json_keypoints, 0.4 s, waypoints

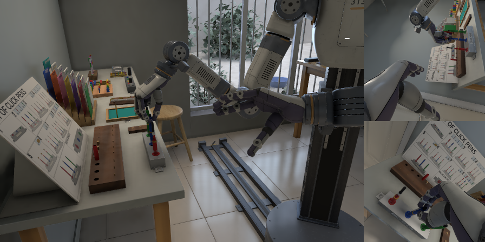R 384 -603 129, 0 1 -100, 70 -71 0, 4, tips 15 36 124, 24 55 125, 6 55 125, -10 40 60, -21 40 54. L 563 -299 208, 48 -71 -52, 51 71 -49, 96, tips 15 12 123, 21 -106 124, 4 -106 125, -13 -107 122, -28 -104 102. Base. Camera 1085 -207 453, -85 -35 -39, -36 93 -4
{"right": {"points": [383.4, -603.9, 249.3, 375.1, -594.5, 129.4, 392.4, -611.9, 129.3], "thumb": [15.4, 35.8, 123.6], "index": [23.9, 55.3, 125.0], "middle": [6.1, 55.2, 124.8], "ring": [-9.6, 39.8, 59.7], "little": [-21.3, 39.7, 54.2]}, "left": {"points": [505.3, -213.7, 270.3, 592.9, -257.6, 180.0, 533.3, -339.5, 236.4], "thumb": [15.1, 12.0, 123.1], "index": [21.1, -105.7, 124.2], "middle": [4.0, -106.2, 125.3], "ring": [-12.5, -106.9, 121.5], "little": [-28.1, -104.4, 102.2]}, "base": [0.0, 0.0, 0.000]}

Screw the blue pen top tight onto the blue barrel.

{"right": {"points": [385.7, -603.3, 249.3, 386.7, -592.5, 129.4, 384.6, -612.4, 129.3], "thumb": [16.2, 44.6, 120.6], "index": [22.7, 50.1, 123.1], "middle": [6.1, 50.3, 122.8], "ring": [-9.6, 40.8, 57.7], "little": [-21.3, 40.7, 52.2]}, "left": {"points": [504.7, -214.6, 270.7, 592.3, -258.5, 180.3, 532.7, -340.4, 236.9]}, "base": [0.0, 0.1, 0.000]}
